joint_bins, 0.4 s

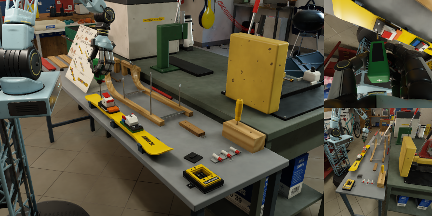R joints -78 21 -35 124 9 58 83, 353 310 244, -18 -27 -95, 71 -70 7, 37, tips 0 -30 175, 30 25 178, 0 31 178, -30 2 174. Torso joints 555. Base. Camera 432 -1310 722, 14 91 -40, 99 -16 0

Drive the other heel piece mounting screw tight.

131 132 130 129 132 124 124 37 128 128 128 128 128 128 128 128 128 128 128 128 128 128 128 128
